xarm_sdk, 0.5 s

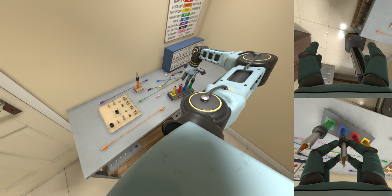R 235 -711 134, 10 0 -99, 0 100 0, 18, tips 19 -16 130, 19 18 131, -19 6 127, -19 -5 127. L 391 268 328, 0 0 -100, 0 -100 0, 112, tips 19 66 131, 19 -66 131, -19 -66 131, -19 66 131. Base. Head -52 50. Camera 100 -62 618, 40 -51 -76, -78 -62 0
right.set_servo_cartesian([235.1, -710.6, 133.9, 179.9, 5.7, -179.7])
right.set_gripper_position(134)
right.move_thumb(18.7, -15.8, 130.3)
right.move_index(18.6, 18.0, 131.2)
right.move_middle(-18.6, 6.3, 127.4)
right.move_ring(-18.6, -4.9, 127.4)
left.set_servo_cartesian([390.6, 268.1, 327.7, -180.0, 0.1, 0.0])
left.set_gripper_position(850)
left.move_thumb(18.6, 66.1, 131.0)
left.move_index(18.6, -66.1, 131.0)
left.move_middle(-18.6, -66.1, 131.0)
left.move_ring(-18.6, 66.1, 131.0)
base.move(0.0, 0.0, 0.0)
head.move(-51.6, 49.5)

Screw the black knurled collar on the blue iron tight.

right.set_servo_cartesian([233.0, -700.5, 133.9, 179.7, 5.6, -148.1])
right.set_gripper_position(232)
right.move_thumb(18.7, -23.3, 130.4)
right.move_index(18.6, 23.2, 130.9)
right.move_middle(-18.6, 20.3, 130.7)
right.move_ring(-18.6, -20.4, 130.7)
left.set_servo_cartesian([390.8, 268.2, 327.6, -180.0, 0.2, 0.0])
base.move(0.0, -0.1, 0.0)
head.move(-51.5, 49.5)
